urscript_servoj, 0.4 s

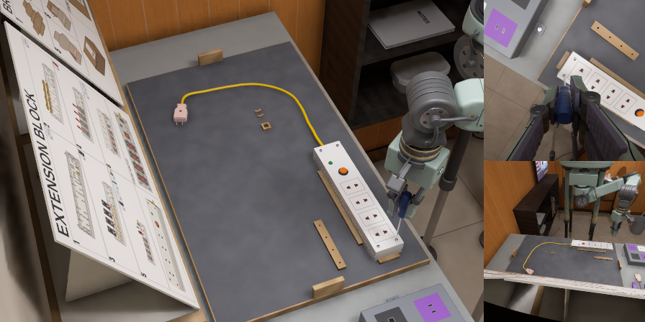R joints -106 111 72 121 65 93 -56, 520 249 157, 2 3 -100, 60 -80 -1, 14. Torso joints 605. Base. Camera 972 861 1124, -17 -63 -76, -96 28 -2
servoj([-1.8498, 1.9320, 1.2532, 2.1054, 1.1307, 1.6310, -0.9731])
rq_move(226)
set_torso([0.605])
set_base([0.000, 0.000, 0.0000])

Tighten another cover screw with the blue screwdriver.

servoj([-1.8312, 1.9248, 1.2584, 2.0938, 1.1378, 1.6637, -1.7862])
rq_move(244)
